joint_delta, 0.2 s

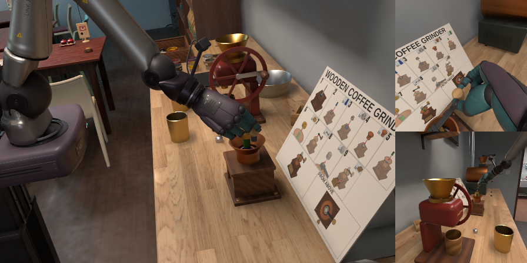R joints 7 23 -12 123 9 -20 57, 562 -146 1141, 63 26 -73, 38 -92 0, 10, tips 14 28 124, 15 62 126, 7 45 63, -10 43 56, -21 39 53. Torso joints 834. Base. Camera 388 -912 1555, 6 88 -47, 98 -13 -12

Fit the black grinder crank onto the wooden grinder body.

R504502503500500498500490t502516496i502485495r500500499l501500500 B500500500
